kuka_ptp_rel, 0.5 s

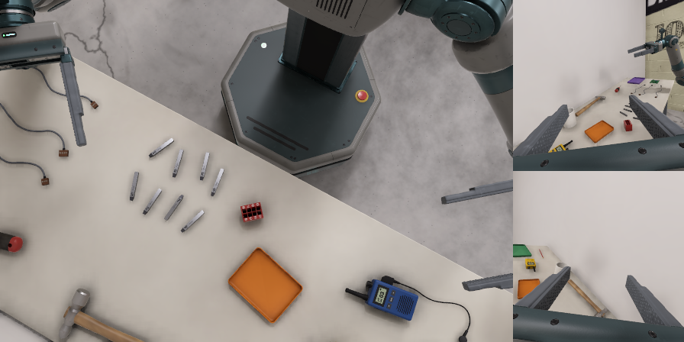R joints 41 41 0 134 -111 72 2, 597 -214 364, 75 64 -17, 67 -72 19, 107. L joints 1 43 54 130 -64 82 -19, 417 391 312, 63 -76 -13, -77 -64 2, 117. Torso joints 677. Camera 573 128 1003, -14 -8 -99, -48 88 0

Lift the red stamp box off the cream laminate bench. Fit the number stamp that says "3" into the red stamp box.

R: PTP_REL {A1 9.55, A2 -3.38, A3 -15.66, A4 3.29, A5 -6.57, A6 19.68, A7 19.01}
R: GRIP(88.0)
L: PTP_REL {A1 0.62, A2 4.66, A3 -15.65, A4 7.14, A5 -13.39, A6 -3.15, A7 7.31}
L: GRIP(106.0)
